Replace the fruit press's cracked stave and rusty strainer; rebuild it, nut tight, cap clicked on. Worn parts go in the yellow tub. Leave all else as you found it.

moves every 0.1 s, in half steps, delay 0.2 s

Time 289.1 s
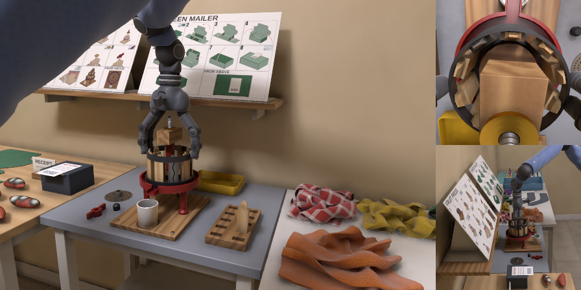C514 R469552447500600500405500532126t500425676i515573678m485573678e507437346

Rt500526504i500480503m500480503
Rt500530502i500477502m500477502
Rt500532500i500474500m500474500
Rt500533500
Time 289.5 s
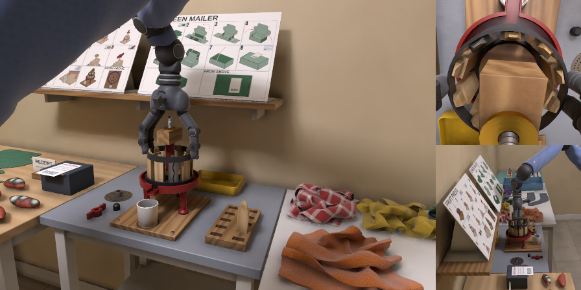C514 R469552447500600500405500532122t500426678i515570678m485570679e507437346

hold
Rt500531501i500476501m500476501
Rt500528501i500477501m500478501
R497496500t500525501i500480501m500480501
R497482500t500524501i500481501m500481501
R497466500t500523501m500482501
R498448499t500522502i500482501m500483501
R497438497t500521502i500483501m500484501
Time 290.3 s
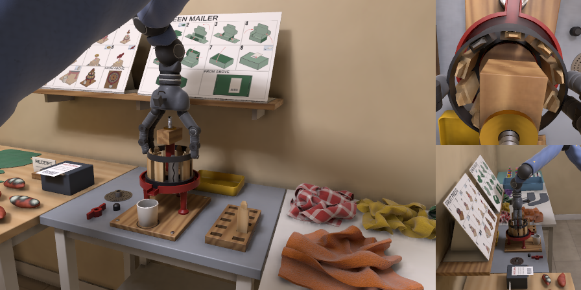C514 R469550447500600500405500532122t500425677i515570678m485570679e507436345

R497424500e473466483
R496414502t500520502i500484501m500485501e464460484
R487424503498498496500e461464494
R478442508497496495500e454470509
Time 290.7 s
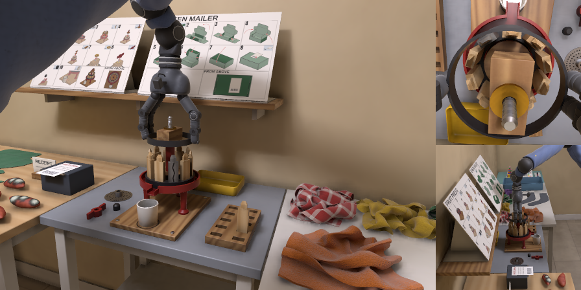C514 R469536447500600500405500532123t500425677i515570678m485570679e501429341

R455456517495490491500e432468529
R433462525495486488500e414466545
R422472529493482486500e408470552
R427486528495484488500e421482552
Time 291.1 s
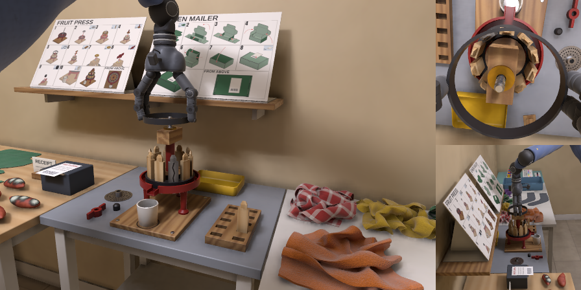C514 R463525449504600498404504527123t500425677i515570678m485570679e488421345

R437516526497482495500e451500547
R444544524498480499500
R448572522500478503500
R448590522501478506500
